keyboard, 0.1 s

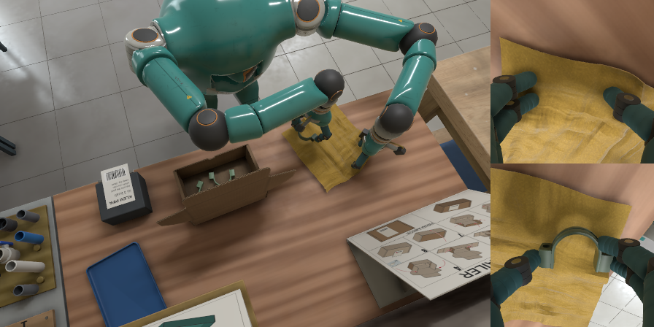R 204 814 421, 0 100 0, -76 1 65, 58, tips 0 -38 145, 12 31 146, -12 43 147. L 368 848 356, 0 100 1, -51 1 -86, 63, tips 0 39 145, 12 -41 147, -12 -40 147. Base. Camera 1646, 1 93 36, 100 -1 0

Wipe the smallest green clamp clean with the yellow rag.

R> d2 r1 s4 x15 L> a1 s9 x10 thumb 0 -4 -1 index 0 3 -1 middle 0 3 -1
